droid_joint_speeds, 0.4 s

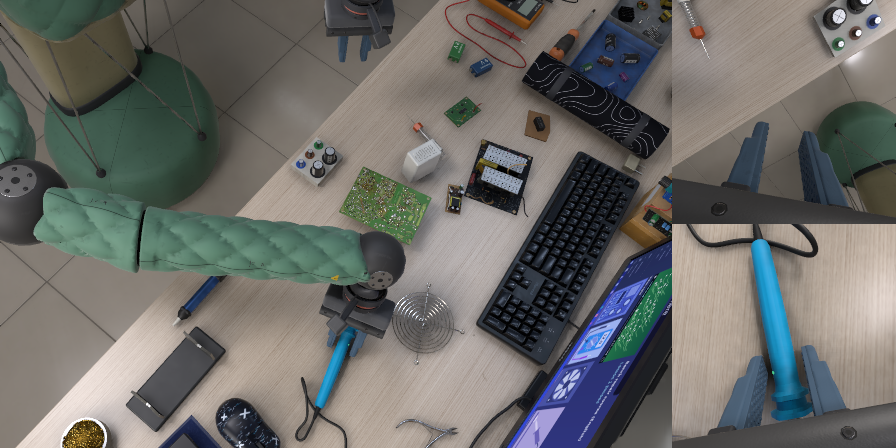R joints 92 19 -102 63 71 -91 -67, 1024 -162 18, 17 -42 -89, -93 -38 0, 32. L joints 113 49 -105 115 -75 87 24, 686 197 181, -1 0 -100, -64 -77 1, 28. Torso joints 475. Base. Camera 1111 -374 1036, -23 33 -92, 72 69 7

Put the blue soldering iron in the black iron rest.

[0.00, 0.00, 0.00, -0.01, 0.00, 0.00, -0.01, 1.00, 0.00, 0.00, 0.00, 0.00, 0.00, 0.00, 0.00, 0.75, 0.000, 0.000, 0.000, 0.000]
